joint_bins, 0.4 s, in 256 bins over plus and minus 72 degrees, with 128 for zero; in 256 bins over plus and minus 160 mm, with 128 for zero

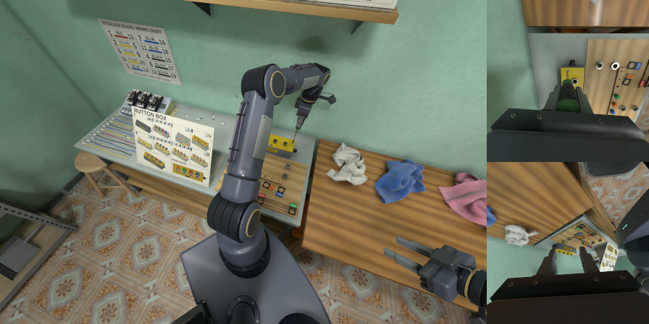R joints 25 24 31 114 18 45 80, 407 -77 1033, 0 70 -71, -100 0 0, 45. L joints 30 43 14 58 -30 75 -69, 550 466 989, -2 1 -100, -82 -57 1, 29. Torso joints 555. Base. Head 60 55. Camera 9 63 1557, 29 49 -82, 86 -50 0

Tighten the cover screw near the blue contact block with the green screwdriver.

128 128 128 128 128 128 128 105 130 130 133 129 123 127 99 0 128 128 128 128 128 128
